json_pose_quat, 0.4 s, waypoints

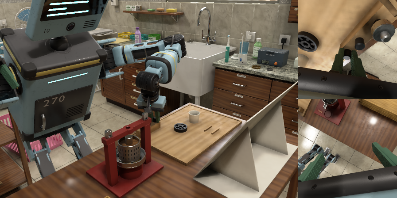R 371 -283 323, 30 31 -90, 70 -71 -1, 110. L 405 255 56, -15 31 -94, -90 -45 0, 17. Base. Camera 1143 -432 577, -69 61 -39, 67 74 -2
{"right": {"position": [0.371, -0.283, 0.323], "rotation": [0.087, -0.904, -0.368, -0.200], "gripper": 0.110}, "left": {"position": [0.405, 0.255, 0.056], "rotation": [0.092, -0.837, 0.519, 0.148], "gripper": 0.017}, "base": [0.000, 0.000, 0.000]}

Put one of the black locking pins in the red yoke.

{"right": {"position": [0.371, -0.284, 0.324]}, "left": {"position": [0.405, 0.255, 0.076], "rotation": [0.092, -0.837, 0.519, 0.147], "gripper": 0.000}}
